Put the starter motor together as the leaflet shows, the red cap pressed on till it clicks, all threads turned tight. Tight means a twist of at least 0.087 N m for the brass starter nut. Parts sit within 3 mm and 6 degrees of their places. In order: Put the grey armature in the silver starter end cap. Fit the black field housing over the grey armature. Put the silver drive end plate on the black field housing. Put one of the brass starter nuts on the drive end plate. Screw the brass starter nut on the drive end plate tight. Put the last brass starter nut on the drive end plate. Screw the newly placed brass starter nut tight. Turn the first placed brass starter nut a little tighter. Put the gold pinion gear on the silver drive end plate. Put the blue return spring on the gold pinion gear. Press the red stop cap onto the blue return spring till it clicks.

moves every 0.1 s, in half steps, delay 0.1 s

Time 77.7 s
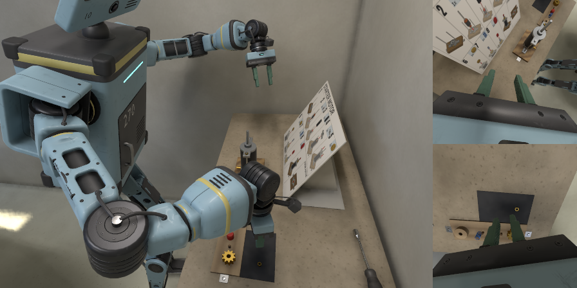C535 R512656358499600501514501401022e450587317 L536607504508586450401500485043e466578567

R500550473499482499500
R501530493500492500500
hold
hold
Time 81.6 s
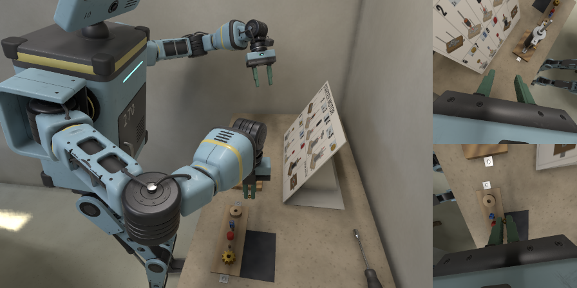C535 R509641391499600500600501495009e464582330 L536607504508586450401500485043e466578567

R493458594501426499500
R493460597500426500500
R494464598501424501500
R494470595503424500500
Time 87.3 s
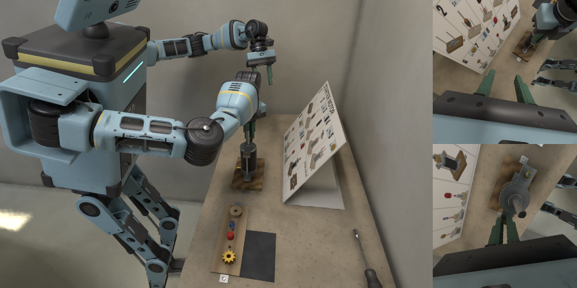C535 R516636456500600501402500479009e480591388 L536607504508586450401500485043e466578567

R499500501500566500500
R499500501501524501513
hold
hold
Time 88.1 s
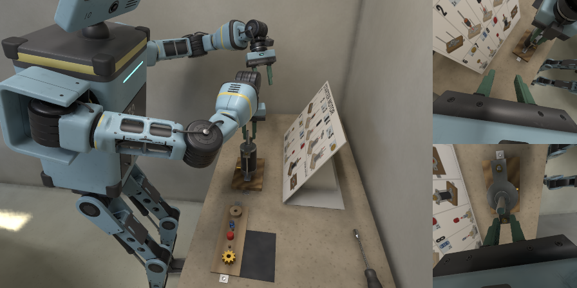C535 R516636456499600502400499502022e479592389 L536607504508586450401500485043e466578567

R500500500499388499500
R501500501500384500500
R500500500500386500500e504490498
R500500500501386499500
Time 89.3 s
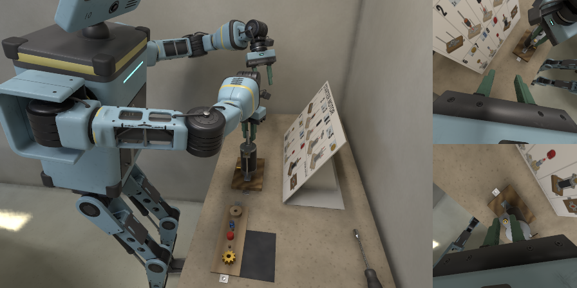C535 R516636456499600500583501445022e482582387 L536607504508586450401500485043e466578567

R500502500500386500500
R501500499500386500500
R500500500500386500500
R500500500500384500500
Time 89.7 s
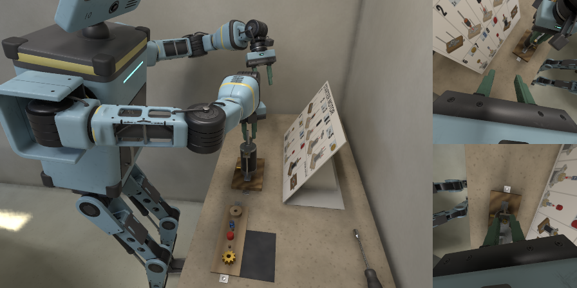C535 R516636456500600501596500528022e483579386 L536607504508586450401500485043e466578567

R500500500500384500500
R500500500500386500500
R500500500500384500500
R500502500500384500500e500500500
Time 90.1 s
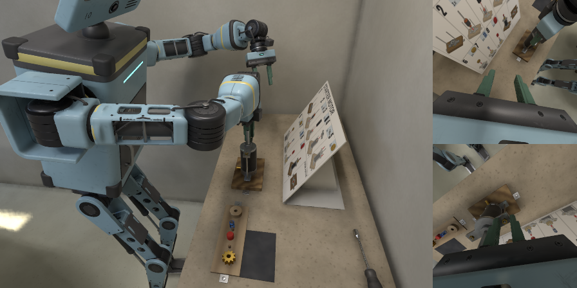C535 R516636456500600501540499592022e483577386 L536607504508586450401500485043e466578567

R500502500500386500500
R500500500500394500500
R500500500500434500500
R500500500500476500500
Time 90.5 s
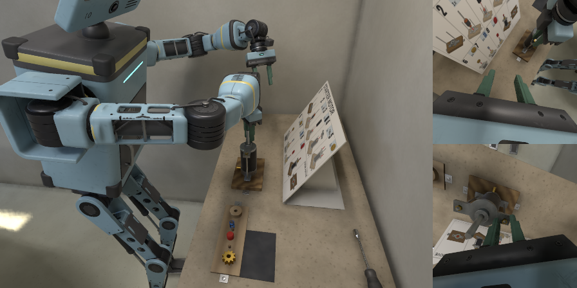C535 R515636456500600501460499591022e484576386 L536607504508586450401500485043e466578567

hold
hold
R500500500500502500478
hold
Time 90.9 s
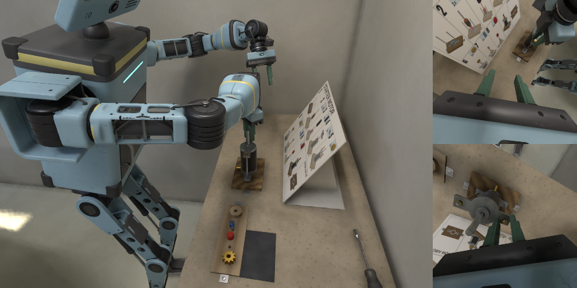C535 R516636456500600501458499591021e484576386 L536607504508586450401500485043e466578567

hold
hold
R500500500500508500500
R500500500500548500500
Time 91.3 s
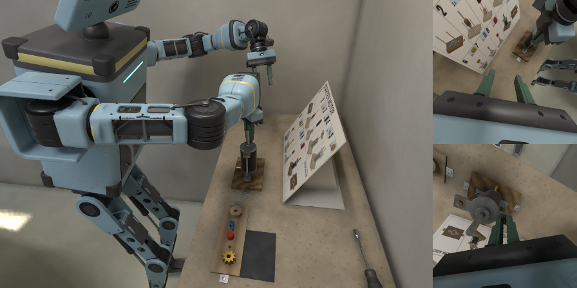C535 R516636456500600501460499592009e484576386 L536607504508586450401500485043e466578567

R503500500500592500500
R503500500500612500500
R503500500500614500500
R503498500500614500500
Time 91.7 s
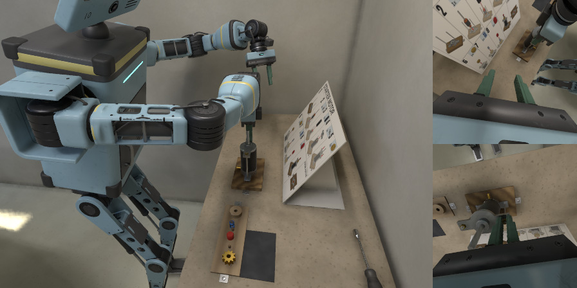C535 R516636456500600501535499594009e483577386 L535607504508586450401500485043e466578567

R501498499500616500500
R501498499500616500500
R503498500500616500500
R503498500500616500500
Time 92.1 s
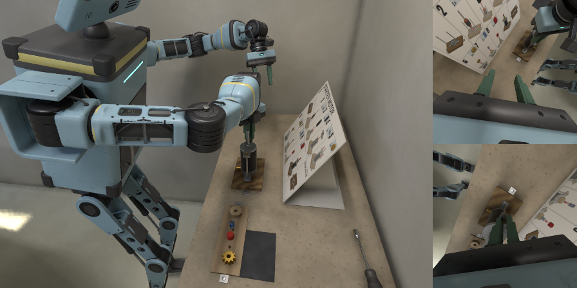C535 R516636456499600501590501544009e483579386 L536607504508586450401500485043e466578567

R503498500500616500500
R501498499500616500500e497516500
R501498499500614500500
R501498499500614500500
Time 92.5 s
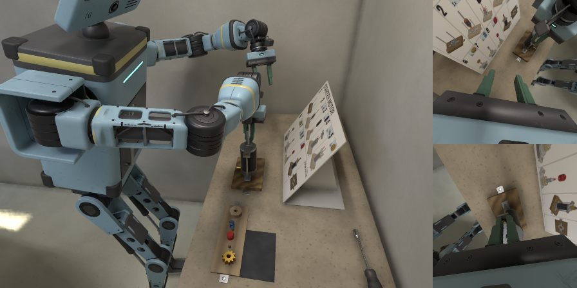C535 R516636456499600501591501458009e483581386 L536607504508586450401500485043e466578567

R503498500500616500500
R501498501500616500500
R501498501500616500500
R500498500500614500500
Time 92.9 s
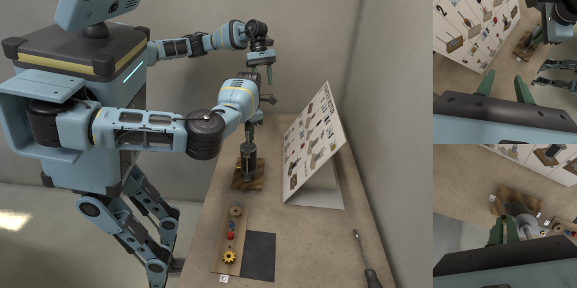C535 R516636456499600501526501403009e482584386 L536607504508586450401500485043e466578567

R500498500500614500500
R501498501499614501500
R501498501499616501500
R501498501500616500500e493522505
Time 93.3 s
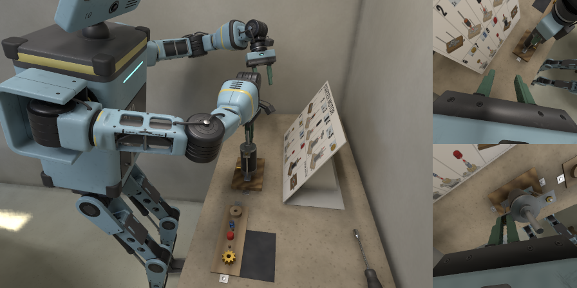C535 R516637456499600501434500424009e481588388 L536607504508586450401500485043e466578567

R501498501500616500500
R501498501500616500500
R501498501500608500500
R501498501500566500500
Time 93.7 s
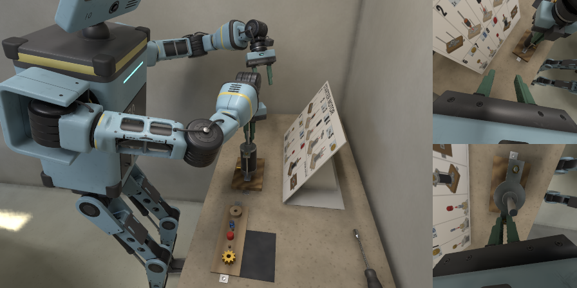C535 R516637456499600501400499490009e480592388 L536607504508586450401500485043e466578567

R501498501500524500513
hold
hold
hold
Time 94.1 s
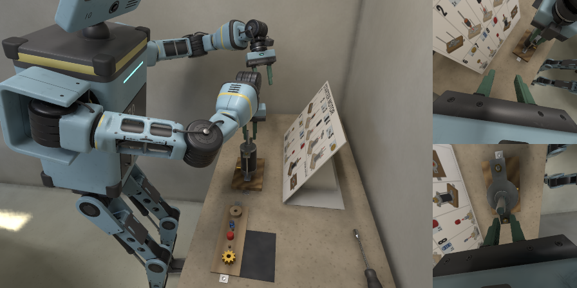C535 R516636456499600501401499510022e479593389 L536607504508586450401500485043e466578567

R499500499500490500500
R499500499500450500500
R500500500500408500500
R500500500500390500500
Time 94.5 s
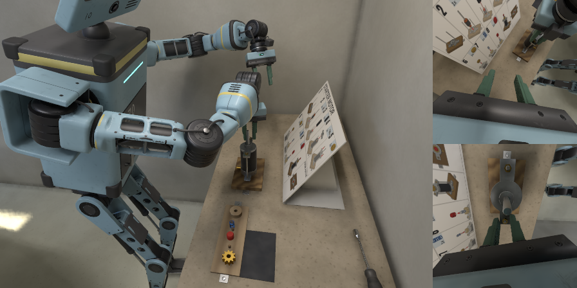C535 R516636456499600501404500474022e480591388 L536607504508586450401500485043e466578567

R500498500501386501500
R500500500501384501500
R500500500501386499500
R500500500501386499500
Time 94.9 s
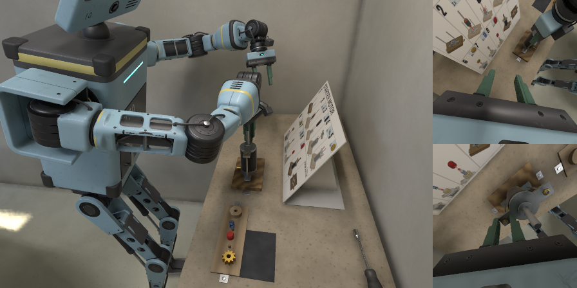C535 R516636456499600501448500414022e481588387 L536607504508586450401500485043e466578567

R500498500500386500500
R501500499500386500500
R500500500501384499500
R500500500500386500500
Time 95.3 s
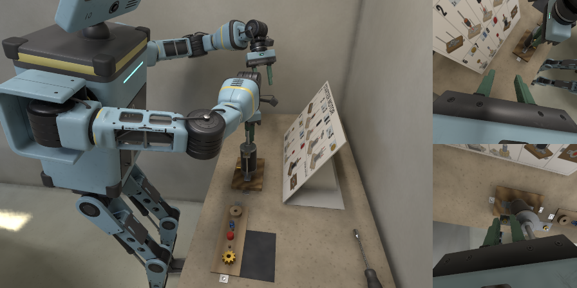C535 R516636456499600501531501405022e482584387 L536607504508586450401500485043e466578567

R500500500500384500500
R501498501500386500500
R500500500500384500500e500496497
R500500500501386499500
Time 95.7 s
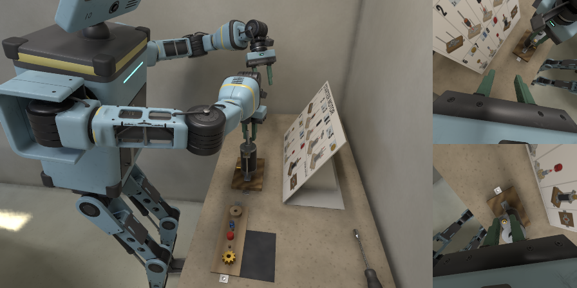C535 R516636456499600500593501463022e483581386 L536607504508586450401500485043e466578567

R500500500501384499500
R500498500500384500500
R500500500500386500500
R500500500500386500500
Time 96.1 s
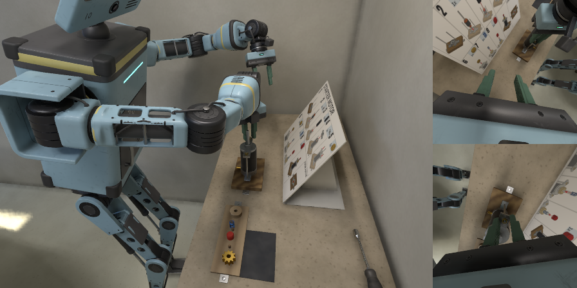C535 R516636456500600501588500548022e483579386 L536607504508586450401500485043e466578567

R500500500500386500500
R500500500500386500500
R500500500500386500500
R500500500500384500500
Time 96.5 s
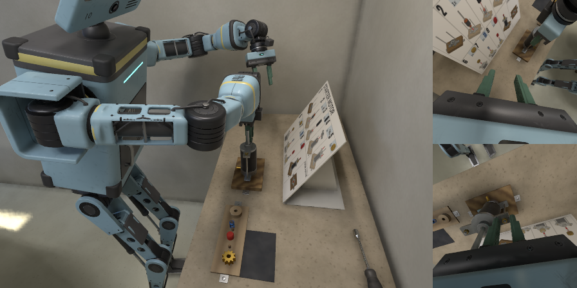C535 R516636456500600501520499598022e483577386 L536607504508586450401500485043e466578567

R500500500500392500500
R500500500500434500500
R500500500500478500500
hold
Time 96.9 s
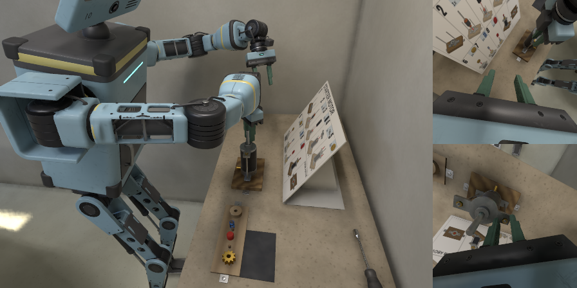C535 R516636456499600501459499591022e484576386 L536607504508586450401500485043e466578567

hold
R500500500500500500478
hold
hold
hold
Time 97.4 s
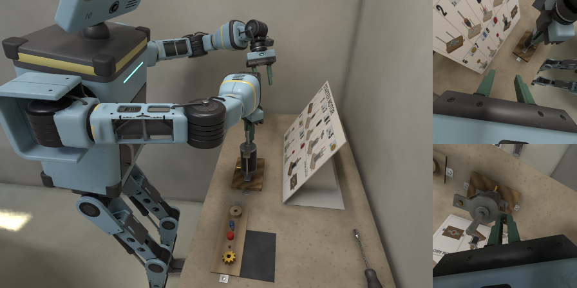C535 R516636456499600501458499591010e484576386 L536607504508586450401500485043e466578567

R501500499500508500500
R501500499500550500500
R501500499500592500500
R500500500500610500500
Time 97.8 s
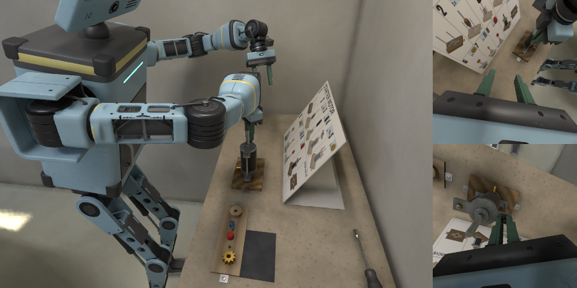C535 R516636456500600501473499596009e484576386 L536607504508586450401500485043e466578567

R500500500500614500500
R500500500500616500500
R500500500500614500500e496514502
R500500500500616500500
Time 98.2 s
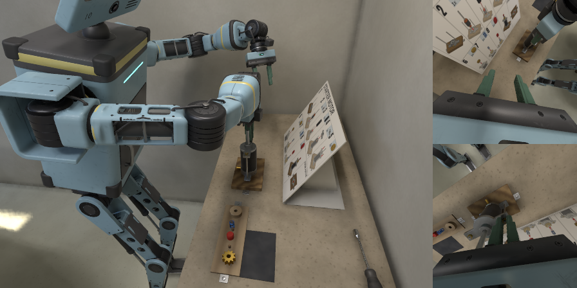C535 R516636456500600501564499577009e483578386 L536607504508586450401500485043e466578567

R500500500500616500500
R501500501500616500500
R501500501500614500500
R501498501500614500500
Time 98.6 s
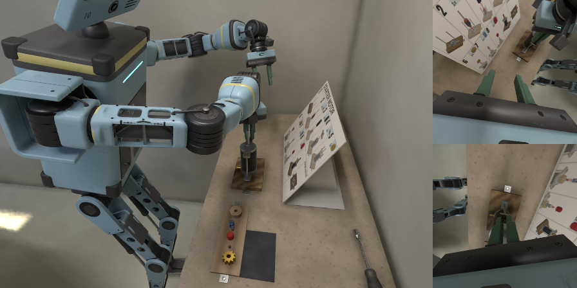C535 R516636456500600501599500511009e483580386 L536607504508586450401500485043e466578567

R501498501500614500500
R501498501500616500500
R501498501500616500500
R501498501500614500500
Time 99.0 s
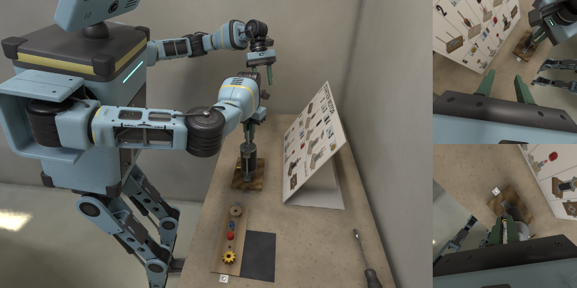C535 R515636456499600500573501431009e482582386 L536607504508586450401500485043e466578567

R503498500500616500500
R503498500500616500500
R503498500500614500500e494520503
R503498500500614500500
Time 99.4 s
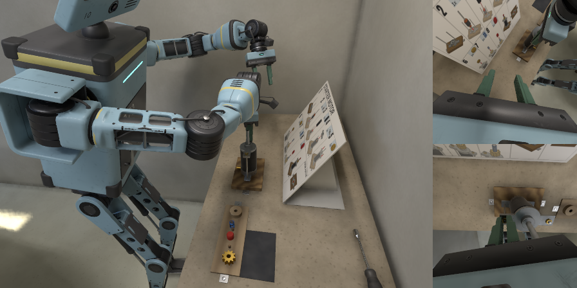C535 R515636456499600501494501400009e482585387 L536607504508586450401500485043e466578567

R503498500499616499500
R503498500499616499500
R503498500500616500500
R503498500500616500500
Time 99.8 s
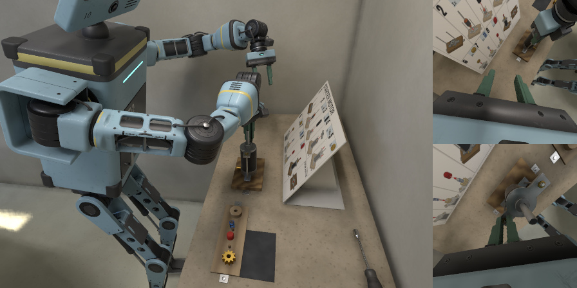C535 R516636456499600501420500440009e480589388 L536607504508586450401500485043e466578567

R503498500500606500500
R501498499500566500500
R501498499500524500513
hold
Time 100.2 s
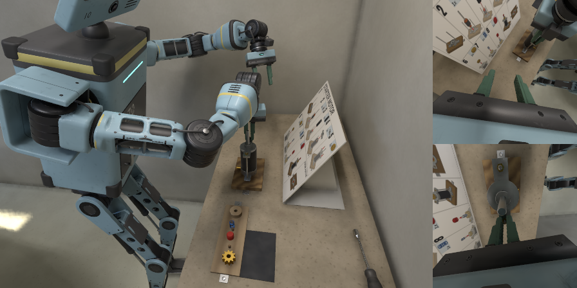C535 R516636456499600502400499510009e479592389 L536607504508586450401500485043e466578567

hold
hold
R499500501500492500500
R499500501500452500500
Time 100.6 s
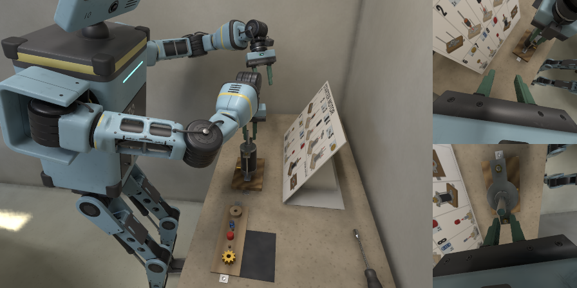C535 R516636456499600501400499509022e479592389 L536607504508586450401500485043e466578567

R500500500500408500500
R501500499500388500500
R500500500501386499500
R500500500501386499500
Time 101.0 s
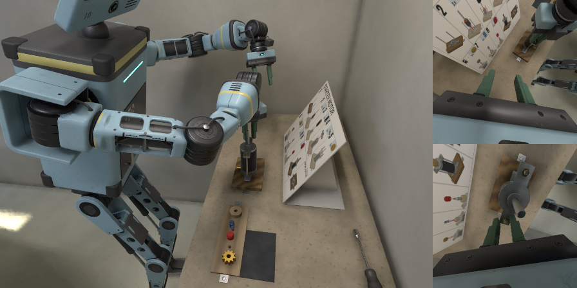C535 R516636456499600501411499454022e480589388 L536607504508586450401500485043e466578567

R500498500500384500500
R500500500500384500500
R500500500501386499500
R500500500501386499500
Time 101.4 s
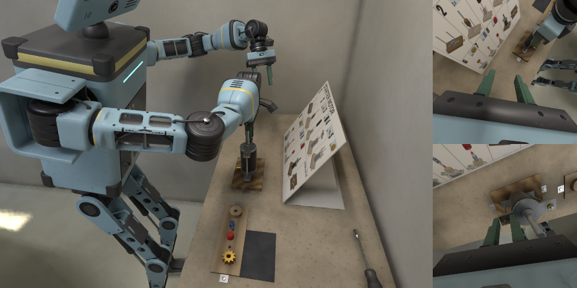C535 R516636456499600501479501402022e481585387 L536607504508586450401500485043e466578567

R501498499499386499500
R500500500500386500500
R500500500500384500500e501496499
R501500499500384500500
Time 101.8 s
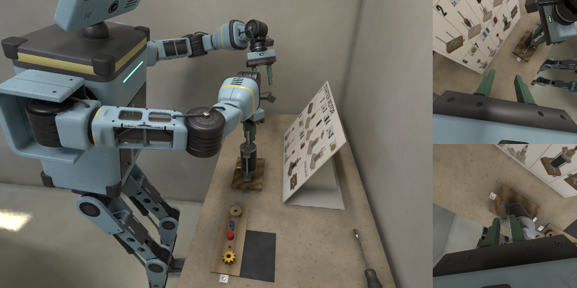C535 R516636456499600501561501420022e482582386 L536607504508586450401500485043e466578567

R500500500500384500500
R500498500500386500500
R500500500500386500500
R500500500500386500500
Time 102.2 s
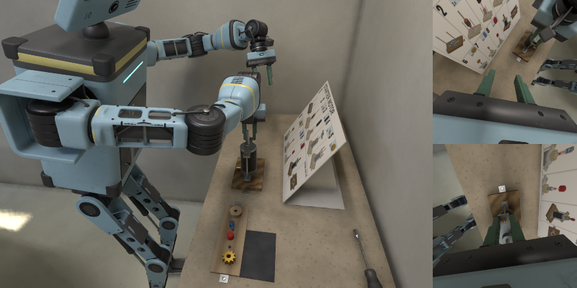C535 R516636456499600500600501496022e483580386 L536607504508586450401500485043e466578567

R500500500500384500500
R500500500501386501500
R500500500500386500500
R500500500501386499500
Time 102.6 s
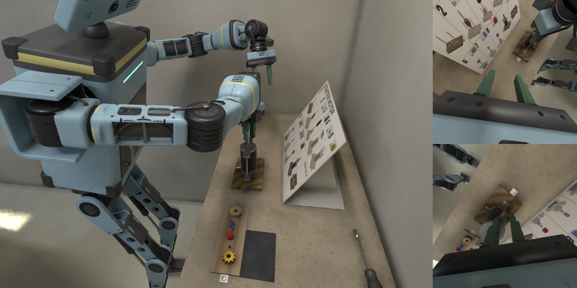C535 R516636456499600501568500574022e483578386 L536607504508586450401500485043e466578567

R499500501500384500500
R500500500500384500500
R501500501500394500500
R501500499500434500500
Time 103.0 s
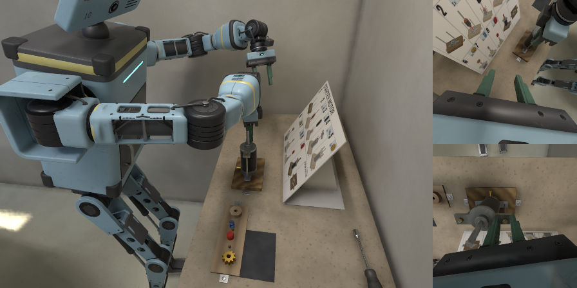C535 R516636456500600501487499599022e484576386 L536607504508586450401500485043e466578567

R500500500500476500500
hold
hold
R500500500500500500478
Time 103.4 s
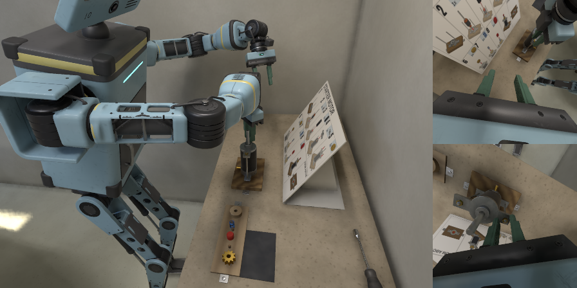C535 R516636456500600501458499591022e484575386 L536607504508586450401500485043e466578567

hold
hold
hold
R500500500500510500500
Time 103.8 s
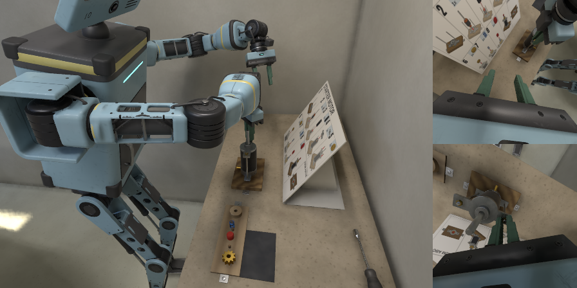C535 R516636456500600501458499591009e484576386 L536607504508586450401500485043e466578567

R500500500500550500500
R497498500500592500500
R497498500500610500500
R499498501499614501500
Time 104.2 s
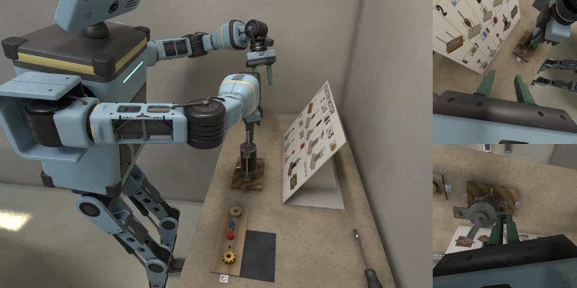C535 R516636456500600501494499600009e484576386 L536607504508586450401500485043e466578567

R499498501500614500500e497514503
R499498501500614500500
R499498501501616501500
R499498501501616501500
